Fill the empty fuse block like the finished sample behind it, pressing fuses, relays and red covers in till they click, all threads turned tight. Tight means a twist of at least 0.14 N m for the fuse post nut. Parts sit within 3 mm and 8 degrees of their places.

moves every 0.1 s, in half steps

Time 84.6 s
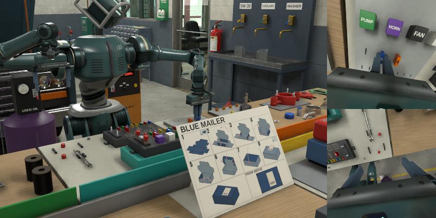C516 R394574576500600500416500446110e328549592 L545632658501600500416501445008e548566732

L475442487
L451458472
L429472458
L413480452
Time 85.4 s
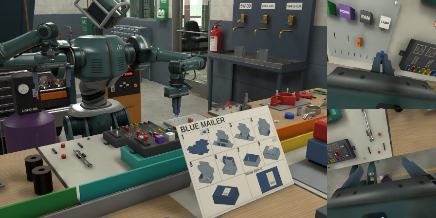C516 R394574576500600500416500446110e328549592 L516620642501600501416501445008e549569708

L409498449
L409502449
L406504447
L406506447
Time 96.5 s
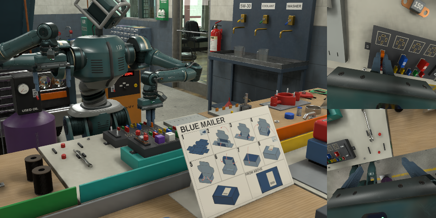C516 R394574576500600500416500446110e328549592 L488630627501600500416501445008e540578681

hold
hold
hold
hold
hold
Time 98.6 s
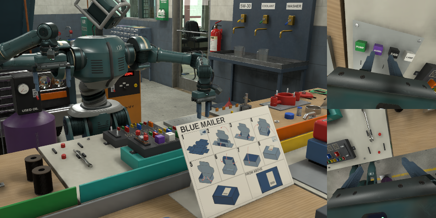C516 R394574576500600500416500446110e328550592 L551626641500600500416500445038e550568716

L526514505
hold
L500500500
hold
L500504500
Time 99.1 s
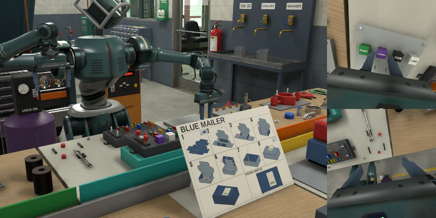C516 R394574576500600500416500446110e328550592 L554628642501600500416501445038e549569717

L500522498
L500538498
L500536500
L500522500
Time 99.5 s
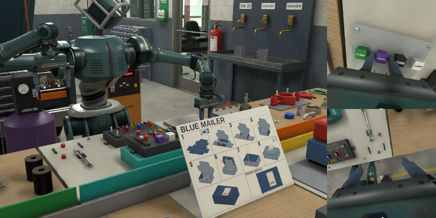C516 R394574576500600500416500446110e328550592 L554633642501600500416501445038e549571716

hold
hold
L500500500500500500480
hold
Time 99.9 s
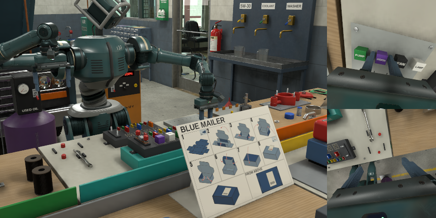C516 R394574576500600500416500446110e328550592 L554635642501600500416501445032e549571716

hold
hold
hold
hold
L500470500
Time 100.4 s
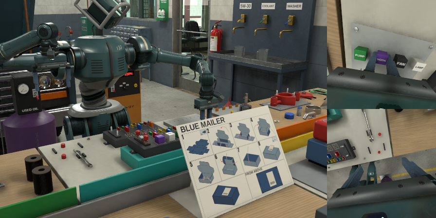C516 R394574576500600500416500446110e328550592 L554634642501600500416501445027e549571716

L496440499
L473436488
L445452473
L422468462
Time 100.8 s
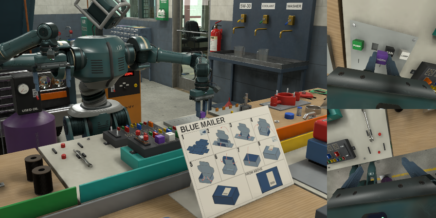C516 R394574576500600500416500446110e328550592 L546622638501600500416501445027e550569714

L406476455e496498448
L399484453e494496436
L399490451
L401494452
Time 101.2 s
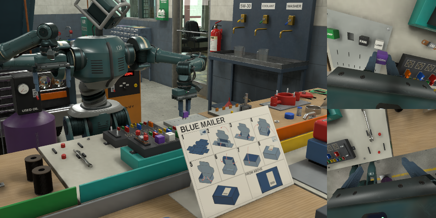C516 R394574576500600500416500446110e328550592 L527619629501600500416501445027e548568700

L399494451
L399496453
L399500451
L399502451
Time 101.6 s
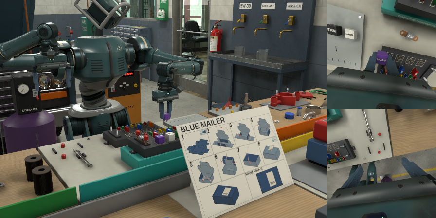C516 R394574576500600500416500446110e328550592 L503619617501600500416501445027e542571683

L399504451
L399508453e448500422
L399512453
L399514451
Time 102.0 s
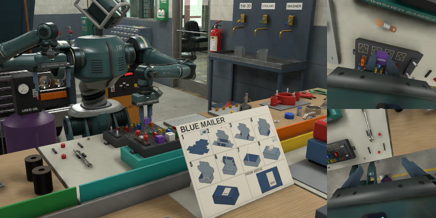C516 R394574576500600500416500446110e328549592 L481621606501600500416501445027e530571665

L404520454
L427526465
L450530476
L475520489
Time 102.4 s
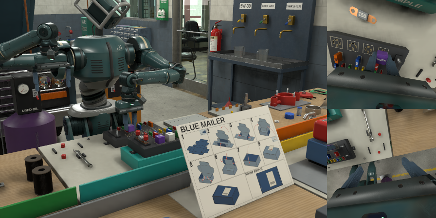C516 R394574576500600500416500446110e328549592 L466626599501600500416501445027e518575654

L493506495
hold
hold
L502506500
L502512500
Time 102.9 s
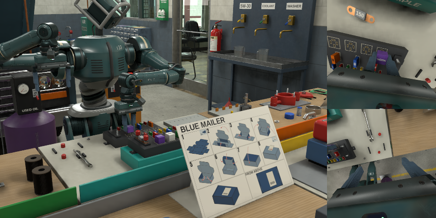C516 R394574576500600500416500446110e328549592 L466627599501600500416501445027e517575654

L502518500
L500524500
L502534500
L502544500
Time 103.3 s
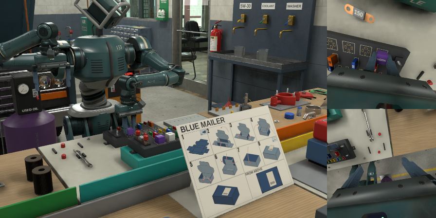C516 R394574577500600500416500446110e328549592 L466629599501600500416501445027e517577654

L502544500
L502534500
L502518500
L502502500
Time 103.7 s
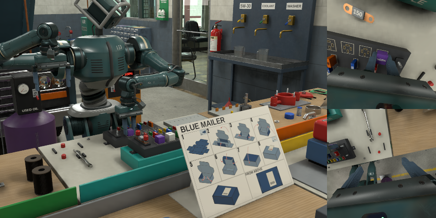C516 R394574577500600500416500446110e328550592 L466631599501600499416500445027e517577654

L502498500
hold
hold
hold
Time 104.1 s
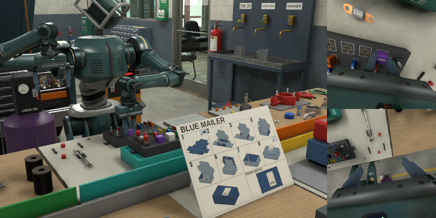C516 R394574576500600500416500446110e328550592 L466631599501600500416500445027e517578654

L502498500500500500511
hold
L500498500
hold
